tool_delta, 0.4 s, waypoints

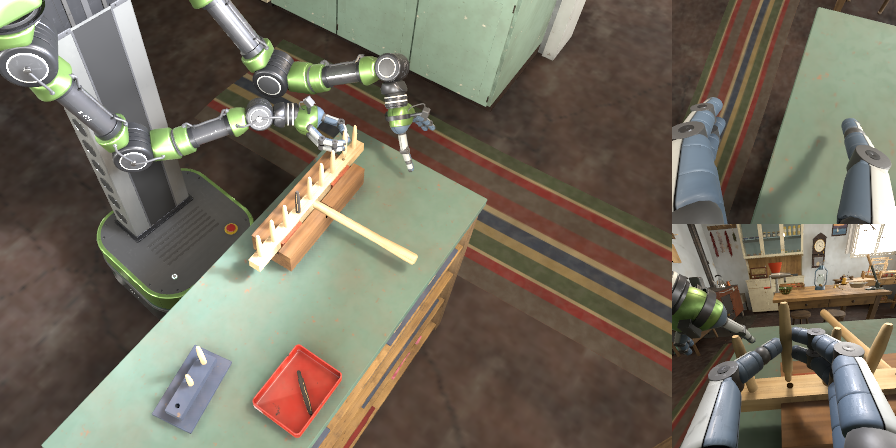R 38 1259 1102, 81 8 -58, -58 -2 -81, 6, tips 0 -9 144, 12 14 146, -12 13 146. L 249 1336 1153, 51 85 -14, -39 8 -92, 126, tips 0 75 145, 12 -74 147, -12 -74 147. Base. Camera 1406, 1 83 56, 100 -1 0

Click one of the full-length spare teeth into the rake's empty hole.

R490502499500500499494t500529483i500470483m500466480 L500500500 B500500500
